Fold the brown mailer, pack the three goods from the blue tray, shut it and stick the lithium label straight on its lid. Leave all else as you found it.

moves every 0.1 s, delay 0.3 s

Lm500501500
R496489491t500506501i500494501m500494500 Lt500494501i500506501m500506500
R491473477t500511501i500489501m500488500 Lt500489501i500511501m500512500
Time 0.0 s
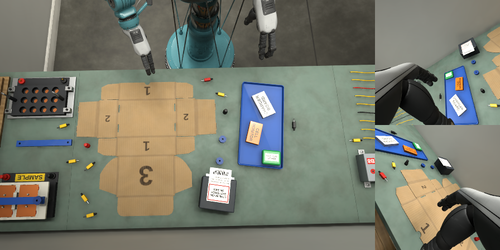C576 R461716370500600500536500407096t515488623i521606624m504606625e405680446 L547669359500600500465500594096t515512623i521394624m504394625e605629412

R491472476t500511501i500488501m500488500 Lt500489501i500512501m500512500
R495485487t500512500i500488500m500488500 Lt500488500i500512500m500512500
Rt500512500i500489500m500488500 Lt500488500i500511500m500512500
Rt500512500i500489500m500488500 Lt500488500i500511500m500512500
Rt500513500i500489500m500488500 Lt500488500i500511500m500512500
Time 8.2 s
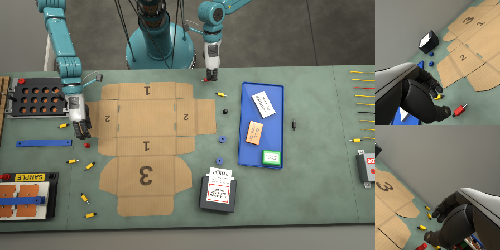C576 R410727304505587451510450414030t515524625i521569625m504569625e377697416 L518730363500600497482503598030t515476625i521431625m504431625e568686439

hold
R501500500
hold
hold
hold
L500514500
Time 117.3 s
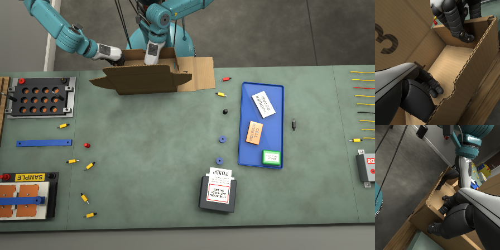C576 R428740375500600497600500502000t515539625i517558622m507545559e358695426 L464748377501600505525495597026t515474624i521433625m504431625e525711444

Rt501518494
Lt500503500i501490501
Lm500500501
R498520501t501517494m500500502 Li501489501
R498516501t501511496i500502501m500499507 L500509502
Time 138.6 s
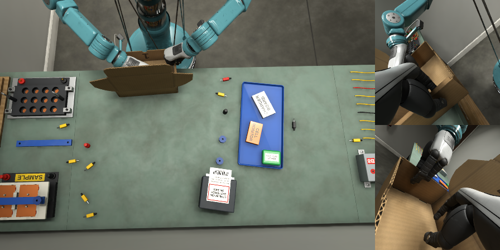C576 R460743359528595484585468459015t515525624i515567625m507543574e378705428 L486739376501600500600499509000t516460622i516443623m507455563e552696432

R486500496497518495500
R486501496497517495500e512509528 L500501499
R491501490497512497500e506503509 L500501491
R496501482 L501501482500501501500
R500501477500502500500 L501501477
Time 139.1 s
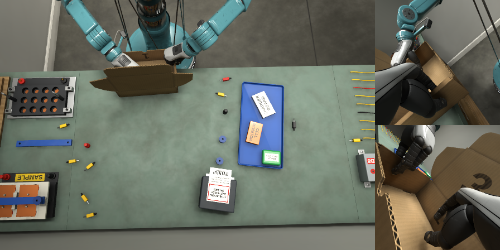C576 R453743357529591470564458436017t515524624i515569625m506543574e380711443 L486739376501600500600499509000t516460622i516442623m507455563e552696432

R500501476 L501501476500501500500
R501500477500501500500 L501501477
R500500477 L501501477500501500500
R500500477500501500500 L501501477
R500499478 L501501478500501500500
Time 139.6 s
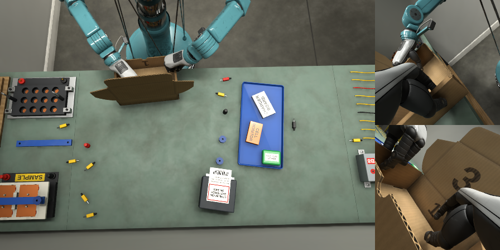C576 R450743348528589465555455430017t515524624i515569625m506543574e382711440 L486739367500600500600500508000t517460622i516442623m507455563e548695426

R500500485500501500500 L500501485
R500500494
hold
hold
hold
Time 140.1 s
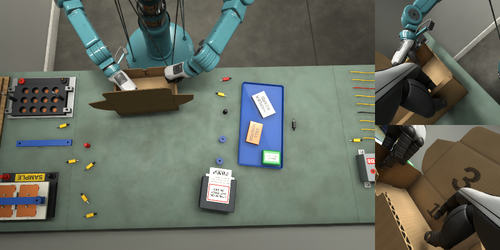C576 R450743337528589464554455429017t515524624i515569625m506543574e384708431 L487739357501600500600499506000t517460622i516442623m507455562e542692418

hold
hold
R501500499
hold
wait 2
L499504499500496500500t503473486i505526487
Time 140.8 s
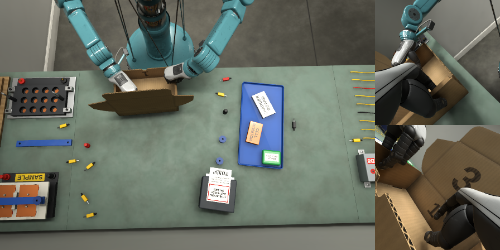C576 R451743337527589464554455429017t515524624i515569625m506543574e385708431 L487739356501600500600499506000t517460622i516442623m507455562e542692418

L499506498500493501500t502476489i504522490
R500500500 L499510498t502479490i504519491
L500513499500497500500t501481492i503517493
L499516500
L499519501t499482493i498515493
Lt499482493i499514494
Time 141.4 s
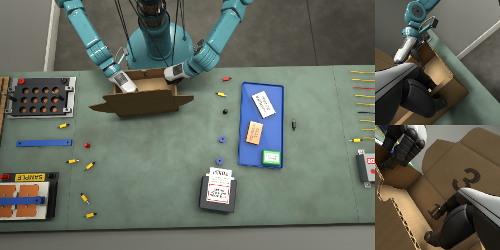C576 R451743337527589464554455429017t515524624i515569625m506543574e385708431 L486739356500600499599500512000t517461623i519443624m507454562e542692419

R500501498 Li500513495
L502517502t500481493i502511496
hold
Lt500482493
hold
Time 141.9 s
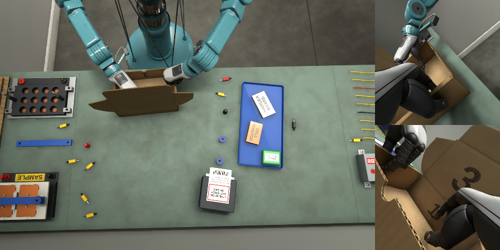C576 R451743337527589464554455429017t515524624i515569625m506543574e385708431 L486740355500600499599501513000t518463623i517445623m507454560e542693419

hold
L502517502t499484494i500508496
L502519502t500486495i500507497
L502520502t499488496i500505498
L503521503t499488496i500504499
L503521503t499488496
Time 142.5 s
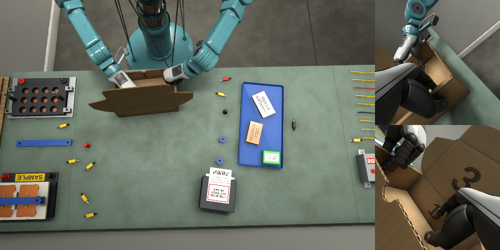C576 R451743337527589464554455429017t515524624i515569625m506543574e385708431 L486741355499600498599501513000t517463623i518445623m507454560e542693419

Lt499489496i500503499
hold
L503520503t499489497
Li500502500
hold
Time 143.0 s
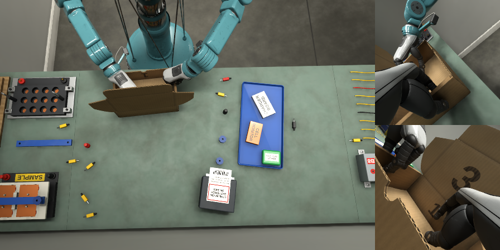C576 R451743337527589464554455429017t515524624i515569625m506543574e385708431 L485741355500600498599501513000t517465624i517445623m507455558e541693419

hold
R500491503 L503514503t499494498i500501499m500500502
R499481507 L502508502503499499500t500500499i500500499m500500501
R498476510 L501503502502498500500t500501500i500499500
R496476510500499500500e489499504 L500497501t500502500i500498500m500500501
R491475510502494502500 L500491501501499500500t500502500i500498500
R485476510505489505500 L500485500t500503500i500497500m500500501
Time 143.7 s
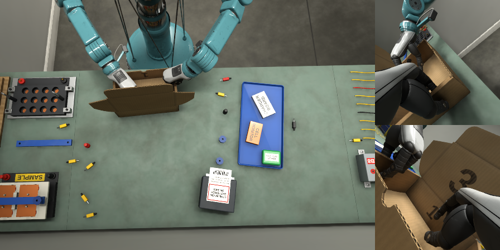C576 R450739339527589464554455429017t515524624i515569625m506543574e384709432 L485741355500600499599500514001t517466624i516444623m507455558e542693419

R480476509507486507500 L500477500t499510501i499489502m500501505
R478477509507484507500 L500468500t499509500i499488502m500502507
R478477509507483507500 L501460500t499507500i499490502m499502511
R479478508507484507500 L501458500i499495501m499500508
R486485505505489505500 L501472500i500497500m500500506
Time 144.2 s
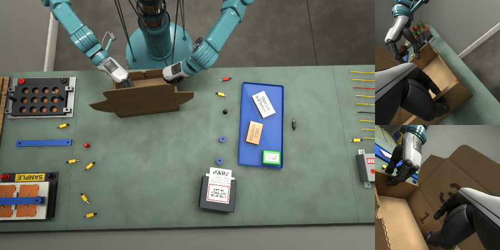C576 R444726344526592472565462434017t515524624i515569625m506543574e372704428 L485735355501600500599500515008t517471624i516440623m507455560e543691418

L500489500
Li500499500m500500502
Lm500499503
hold
hold
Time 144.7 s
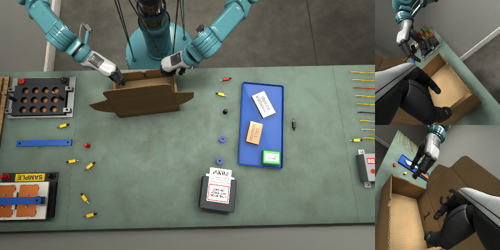C576 R436718348521597485581474447017t515524624i515569625m506543574e362694420 L486719355500600500599500515020t516478624i515429625m507457572e545687415

R498503500501493503500t500502500i500498500
R495505500502487505500t500505499i500496499
R494505499502483507500t502516496i502485496m500500497 L500501500
R495505500502483507500t500501500i500499500m499500500
R496505500502482507500t501511497i501489497m500500498
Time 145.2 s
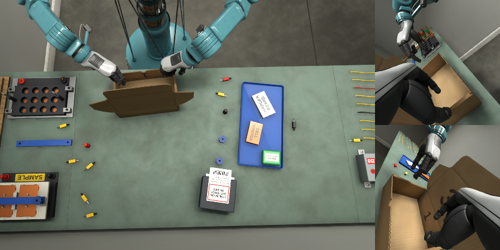C576 R436718348521597487583475450017t515524624i515569625m506543574e362694419 L486719355500600500599500515021t516478624i515428625m507456574e545687415

R495506500502482506500t499493502i499507502m500500502
R495505500502483506500t500504499i500496499m500500499
R495505500502483507500t499492502i499508502m500500502
R497506500501483507500m500500501
R497508500501483507500
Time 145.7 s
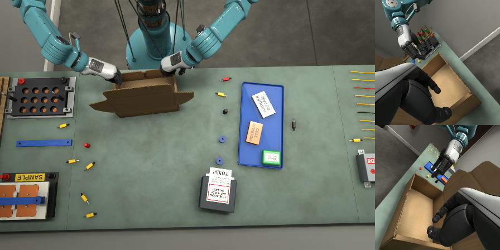C576 R433721348512599495597487478001t516535622i516559623m506543573e364687411 L486720355500600500599500515021t516478624i515428625m507456574e545687415

R496514501502487505500
R494520500501492503500
R496525500
R497527500500499501500
R499525500
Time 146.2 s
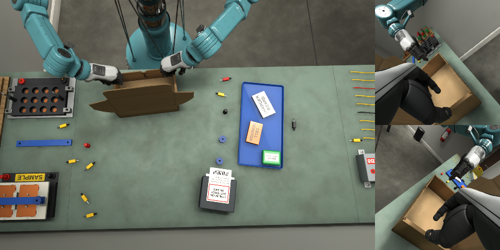C576 R430726349501600500600499507013t515527624i515566625m506543574e370683404 L486720355500600500599500515021t516478624i515428625m507456574e545687415

R500520500
R500511500
hold
hold
R499501500t500502500i499499500
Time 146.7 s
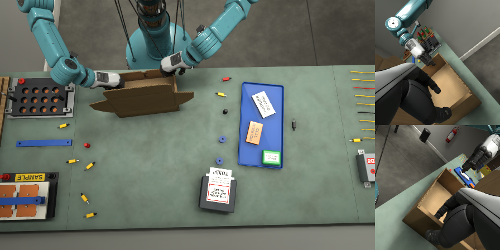C576 R429737348500600500600500509013t515527624i515566625m506543574e373685405 L486720355500600500599500515021t516478624i515428625m507456574e545687415

R499502500t500505500i500496500
hold
R499503500i500496500
Rt500503500i500496500
R499504500t500503500i500496500
R499506500t500503500i500496500
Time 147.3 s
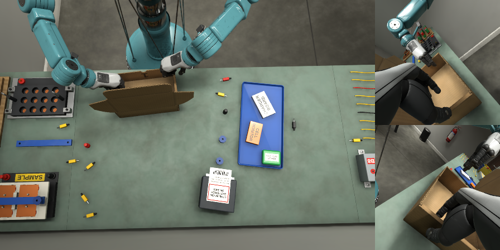C576 R429738348500600500600500509006t515532624i515563625m506544574e373685405 L486720355500600500599500515021t516478624i515428625m507456574e545687415

R499508500t500503500i500496500
R499511500t500499500i500496500
R499514500i501495500
R498517500t500499500i500495500
R498519501i500495500
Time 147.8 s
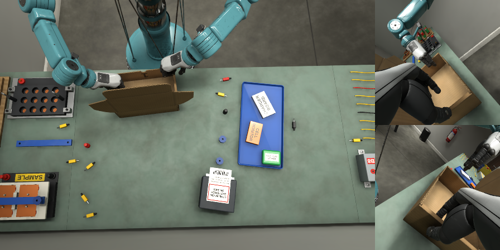C576 R429739348500600499600500509002t515533624i516557625m506544571e373686405 L486720356500600500599500515021t516478624i515428625m507456574e545687415

R497518501t501507498i501496498m500500506
Rt501515496i502490495m500500505
Rt502522493i503484492m500500503
Rt502523492i503483492m499501502
Rm499501501
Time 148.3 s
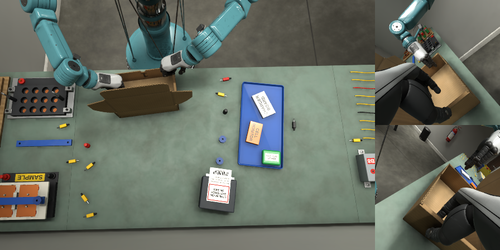C576 R430741348500600498600500509001t515531624i517551625m507544564e374686405 L486720356500600500599500515021t516478624i515428625m507456574e545687415

R499514502t502520494i501487494m500500501
R499516502t502518495i501488495m500500501
R499517502t501517495i500490495
R499518502t501516495i499491496
Ri500492496m500499503
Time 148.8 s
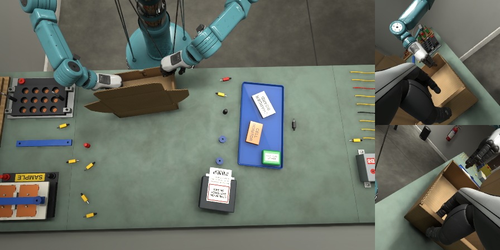C576 R429742348500600498600500509001t515531625i520550624m507546561e374686405 L486720356500600500599500515021t516478624i515428625m507456574e545687415

R498517502t501516495i501493497
hold
Rt502516496i501494498
Rt502515496
hold
